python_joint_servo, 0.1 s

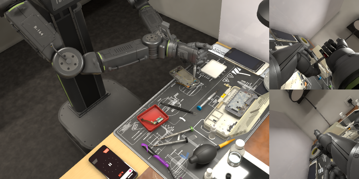R joints 45 0 -81 74 131 42 4, 564 206 158, 40 91 -4, 92 -40 2, 0, tips 46 84 65, 19 39 47, 4 38 45, -11 35 39, -24 37 53. L joints -4 23 -24 100 100 22 10, 539 158 88, 75 -66 0, -66 -75 0, 12, tips 14 -22 91, 14 -57 92, 5 -36 62, -9 -34 55, -18 -33 50. Torso joints 703. Base. Camera 937 -415 763, -53 39 -75, 69 72 -11
right.servo_j([0.792, 0.008, -1.407, 1.287, 2.283, 0.741, 0.068])
right.gripper.move(0.000)
right.move_thumb(0.046, 0.084, 0.065)
right.move_index(0.019, 0.039, 0.047)
right.move_middle(0.004, 0.038, 0.045)
right.move_ring(-0.011, 0.035, 0.039)
right.move_little(-0.024, 0.037, 0.053)
left.servo_j([-0.068, 0.395, -0.418, 1.738, 1.743, 0.378, 0.169])
left.gripper.move(0.012)
left.move_thumb(0.014, -0.022, 0.091)
left.move_index(0.014, -0.057, 0.092)
left.move_middle(0.005, -0.036, 0.062)
left.move_ring(-0.009, -0.034, 0.055)
left.move_little(-0.018, -0.033, 0.050)
torso.move(0.703)
base.move(0.000, 0.000, 0.000)

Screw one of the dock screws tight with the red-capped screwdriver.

right.servo_j([0.792, 0.007, -1.407, 1.284, 2.279, 0.740, 0.073])
right.move_index(0.020, 0.041, 0.047)
right.move_middle(0.004, 0.040, 0.044)
right.move_ring(-0.011, 0.037, 0.039)
left.servo_j([-0.043, 0.483, -0.400, 1.706, 1.636, 0.273, 0.372])
left.move_middle(0.005, -0.037, 0.062)
